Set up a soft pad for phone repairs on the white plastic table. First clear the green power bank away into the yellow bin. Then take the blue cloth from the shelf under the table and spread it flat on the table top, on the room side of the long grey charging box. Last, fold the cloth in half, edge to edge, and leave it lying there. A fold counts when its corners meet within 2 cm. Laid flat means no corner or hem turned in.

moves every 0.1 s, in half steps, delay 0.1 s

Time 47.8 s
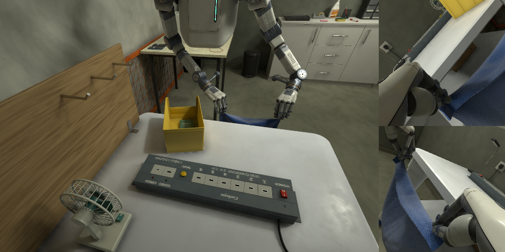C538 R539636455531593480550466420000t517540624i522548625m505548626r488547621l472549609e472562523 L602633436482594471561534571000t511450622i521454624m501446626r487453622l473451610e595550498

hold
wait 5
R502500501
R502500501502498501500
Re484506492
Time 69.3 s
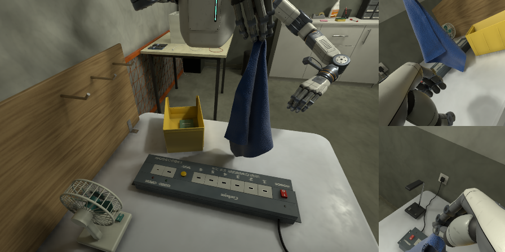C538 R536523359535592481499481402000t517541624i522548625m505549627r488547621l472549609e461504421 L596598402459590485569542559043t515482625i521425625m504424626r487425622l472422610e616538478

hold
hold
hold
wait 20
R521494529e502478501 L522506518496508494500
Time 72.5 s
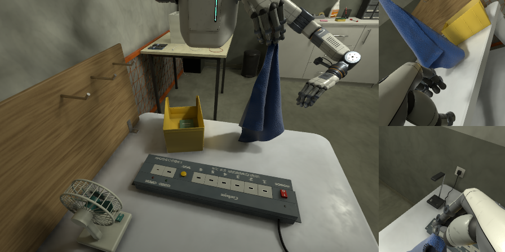C538 R556533383543589488501486401000t517541624i522548625m505549627r488547621l472549609e467497421 L615603416471594481585535539043t515482625i521425625m504424626r487425622l472422610e617536478

R538554553509494491500
R537552550507494490500e520550497 L500500500500500500500
R536550548507494490500
R522530527
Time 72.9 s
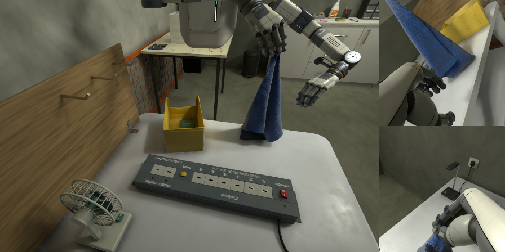C538 R564544393549587494505491401000t517541624i522548625m505549627r488547621l472549609e470504421 L615603416471594481586534539043t515482625i521425625m504424626r487425622l472422610e618536478

hold
R500500500501500498500
hold
R500500500500500500500
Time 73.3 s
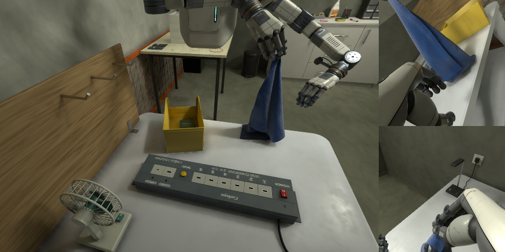C538 R566546395551586496505492400000t517541624i522548625m505549627r488547621l472549609e472508421 L614603416471594481586534539043t515482625i521425625m504424626r487425622l472422610e618536478

hold
hold
hold
hold
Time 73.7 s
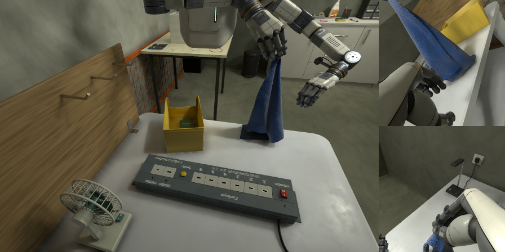C538 R566546395551586496505492400000t517541624i522548625m505549627r488547621l472549609e472508421 L614603416471594481586534539043t515482625i521425625m504424626r487425622l472422610e618536478

hold
hold
hold
hold
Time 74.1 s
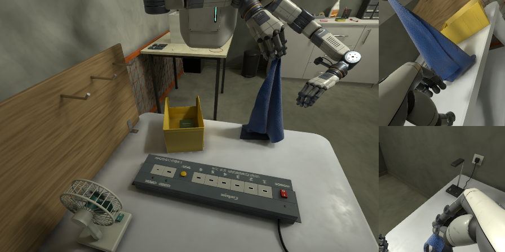C538 R566546395551586496505492400000t517541624i522548625m505549627r488547621l472549609e472508421 L614603416471594481586534539043t515482625i521425625m504424626r487425622l472422610e618536478

hold
hold
hold
hold
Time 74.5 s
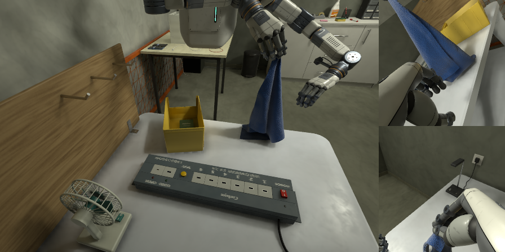C538 R566546395551586496505492400000t517541624i522548625m505549627r488547621l472549609e472508421 L614603416471594481586534539043t515482625i521425625m504424626r487425622l472422610e618536478

hold
hold
hold
hold
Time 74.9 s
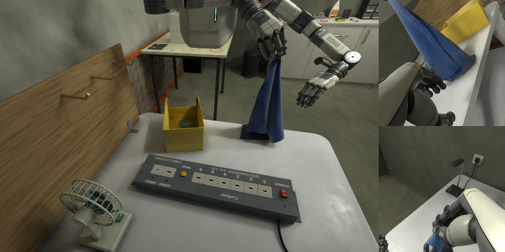C538 R566546395551586496505492400000t517541624i522548625m505549627r488547621l472549609e472508421 L614603416471594481586534539043t515482625i521425625m504424626r487425622l472422610e618536478

hold
hold
hold
hold
